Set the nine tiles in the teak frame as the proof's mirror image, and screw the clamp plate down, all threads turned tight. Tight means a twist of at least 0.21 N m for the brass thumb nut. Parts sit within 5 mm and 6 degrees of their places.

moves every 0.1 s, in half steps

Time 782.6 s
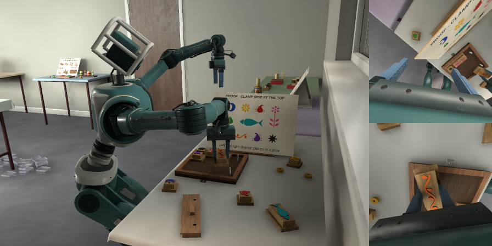C517 R528627534501600500401501512039e501565465 L540570636500600500512500401110e477538670

R395502561500544502500e516480526
R397504561500540500500
R403512559500530500500
R414520553502518502500
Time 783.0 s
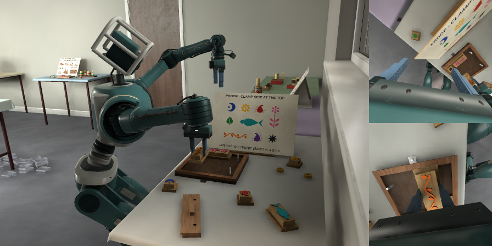C517 R507629547501600499407501537039e505562473 L540570636500600500512500401110e477538670

R440530535502508502500
R468534518
R488526508
R496512504
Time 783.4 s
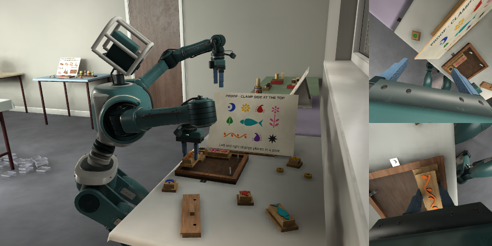C517 R500635551500600500408500539039e509564479 L540570636500600500512500401110e477538670

hold
R500500500
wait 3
R502502500500502500500
R504506502
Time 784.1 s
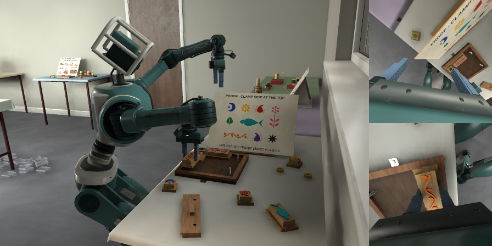C517 R500635551500600500408500539039e509565479 L540570636500600500512500401110e477538670

R506508504500502500500
R504508504500502500500
R502508502
R500510502
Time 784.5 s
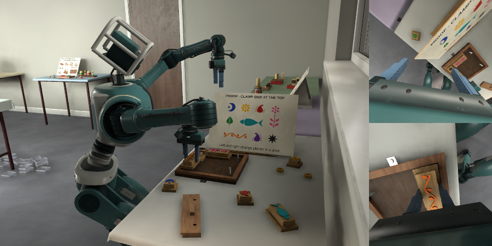C517 R501637552500600500408500540039e510566480 L540570636500600500512500401110e477538670

R500510500
R500510500
R500510500
R500510500e502498504
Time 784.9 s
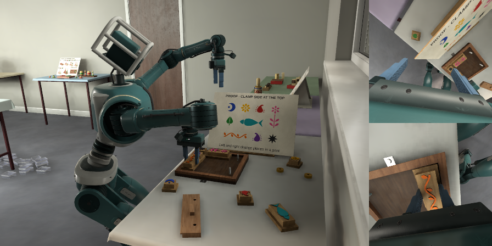C517 R501640552500600500408500540039e510567480 L540570636500600500512500401110e477538670

R498510500
R496506502
R496504500
R500502500
